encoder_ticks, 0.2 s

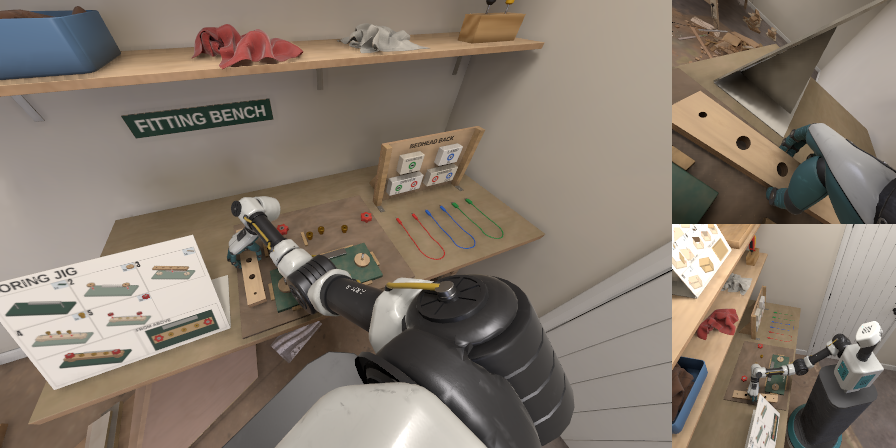R joints 43 0 55 35 -85 -71, 589 -134 42, 1 0 -100, 33 95 0, 48, tips 16 14 124, 24 77 125, 6 77 125, -10 40 62, -21 39 56. Torso joints 446. Base. Head -42 46. Camera 54 -57 699, 51 -47 -73, -68 -74 0
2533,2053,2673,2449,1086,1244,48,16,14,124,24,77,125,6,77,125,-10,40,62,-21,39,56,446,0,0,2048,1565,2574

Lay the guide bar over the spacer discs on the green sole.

2453,2067,2867,2437,1036,1375,33,18,50,114,22,58,121,6,57,119,-10,40,59,-20,40,55,446,0,0,2048,1565,2574
